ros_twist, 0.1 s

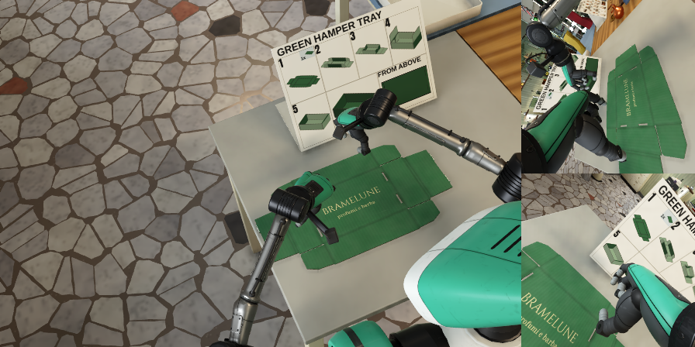R 659 -48 113, -14 -2 -99, 97 20 -14, 32, tips 16 14 109, 16 78 108, 6 43 74, -10 40 66, -21 39 60. L 518 115 144, 25 9 -96, -45 89 -3, 66, tips 15 9 124, 15 -102 125, 6 -43 74, -10 -40 66, -22 -39 60. Base. Camera -138 341 1327, 55 -10 -83, -35 -93 -12

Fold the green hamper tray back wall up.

right_twist: {linear: {x: 0.053, y: 0.050, z: -0.075}, angular: {x: -0.06, y: 0.12, z: 0.02}}
right_gripper: {position: 0.027}
right_thumb: {thumb_x: 0.000, thumb_y: 0.000, thumb_z: 0.000}
right_index: {index_x: 0.000, index_y: 0.000, index_z: 0.000}
right_middle: {middle_x: 0.000, middle_y: 0.000, middle_z: 0.000}
right_ring: {ring_x: 0.000, ring_y: 0.000, ring_z: 0.000}
right_little: {little_x: 0.000, little_y: 0.000, little_z: 0.000}
left_twist: {linear: {x: 0.057, y: -0.131, z: -0.073}, angular: {x: 0.17, y: -0.13, z: -0.70}}
left_gripper: {position: 0.065}
left_thumb: {thumb_x: 0.001, thumb_y: -0.011, thumb_z: 0.001}
left_index: {index_x: 0.001, index_y: 0.011, index_z: 0.001}
left_middle: {middle_x: 0.000, middle_y: 0.000, middle_z: 0.000}
left_ring: {ring_x: 0.000, ring_y: 0.000, ring_z: 0.000}
left_little: {little_x: 0.000, little_y: 0.000, little_z: 0.000}
cmd_vel: {linear: {x: 0.000, y: 0.000}, angular: {z: 0.00}}
